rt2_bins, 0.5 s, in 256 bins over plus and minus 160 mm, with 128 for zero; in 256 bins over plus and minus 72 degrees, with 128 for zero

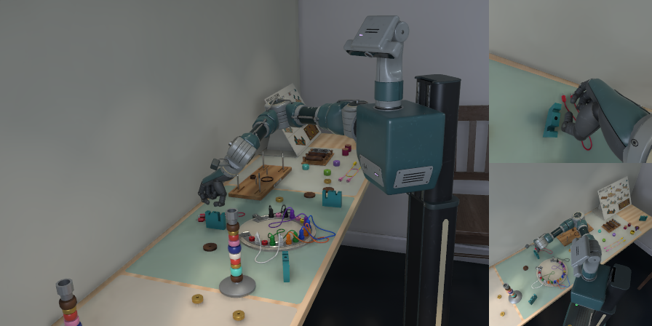R 528 -263 63, 11 8 -99, 64 -77 1, 10, tips 18 29 106, 18 65 108, 6 44 74, -10 41 66, -21 39 59. Base. Camera 679 1215 699, -17 -93 -32, -98 20 -6

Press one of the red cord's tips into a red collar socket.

0 128 100 119 138 117 77 228 128 128 128 128 128 128 128 128 128 128 128 128 128 128 128 128 128 128
